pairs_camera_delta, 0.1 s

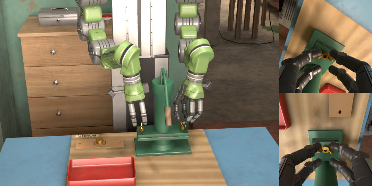R 0 97 1601, 16 90 41, -8 -40 91, 14, tips 19 -15 146, 18 15 147, -18 14 146, -18 -15 147. L 165 90 1611, -16 91 39, 55 41 -73, 14, tips 18 15 146, 18 -15 146, -18 -15 147, -18 15 146. Base. Camera 864, -1 -91 -40

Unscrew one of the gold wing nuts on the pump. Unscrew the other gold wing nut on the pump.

R: position x=+0 y=-1 z=+1 rotation rx=+5.7 ry=+28.2 rz=+11.0 grip=-1 thumb thumb_x=+0 thumb_y=+1 thumb_z=+0 index index_x=+0 index_y=+0 index_z=+0 middle middle_x=+0 middle_y=+0 middle_z=+0 ring ring_x=+0 ring_y=+0 ring_z=+0 | L: position x=-1 y=-1 z=+1 rotation rx=-4.6 ry=+28.4 rz=+10.5 grip=+1 thumb thumb_x=+1 thumb_y=+0 thumb_z=+0 index index_x=+0 index_y=+0 index_z=+0 middle middle_x=+0 middle_y=+0 middle_z=+0 ring ring_x=+0 ring_y=+0 ring_z=+0 | base forward=+0 left=+0 turn_left=+0.0
